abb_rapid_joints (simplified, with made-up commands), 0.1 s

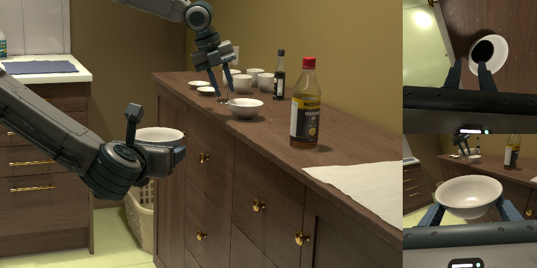R joints 37 -13 21 75 -83 60, 580 140 89, -17 98 -11, 98 18 0, 83. L joints -5 56 69 54 -53 -76, 455 738 80, 30 17 -94, 81 46 35, 28. Torso joints 945. Camera 1150 -890 447, -41 87 -27, 90 43 3
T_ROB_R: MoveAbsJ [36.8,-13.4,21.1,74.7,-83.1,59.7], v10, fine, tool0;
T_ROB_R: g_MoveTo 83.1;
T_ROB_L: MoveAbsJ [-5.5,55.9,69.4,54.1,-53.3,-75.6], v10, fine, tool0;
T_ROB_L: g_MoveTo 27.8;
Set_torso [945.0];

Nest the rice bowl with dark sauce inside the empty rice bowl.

T_ROB_R: MoveAbsJ [36.8,-13.3,21.1,74.7,-83.2,59.7], v10, fine, tool0;
T_ROB_R: g_MoveTo 77.2;
T_ROB_L: MoveAbsJ [-2.0,52.9,65.0,52.4,-53.0,-79.1], v200, fine, tool0;
